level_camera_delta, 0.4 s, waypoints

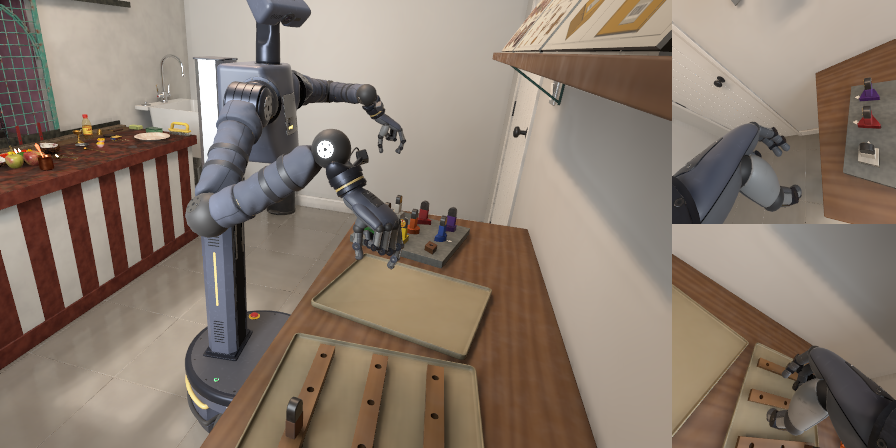R 96 373 735, -2 100 -4, 88 0 -48, 32, tips 15 14 124, 15 79 126, 6 44 74, -10 40 66, -21 39 59. L 223 355 1601, 0 100 0, -97 0 -22, 51, tips 15 -13 124, 24 -79 125, 6 -80 125, -10 -40 66, -21 -39 60. Base. Camera 597, 2 39 92, 100 -5 0

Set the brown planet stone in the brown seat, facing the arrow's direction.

R455504423493558507501t500500500i500501500m500500501r500500500l500500500 L500500500500500500501t500499500i500500500r500500499l500500500 B500500500
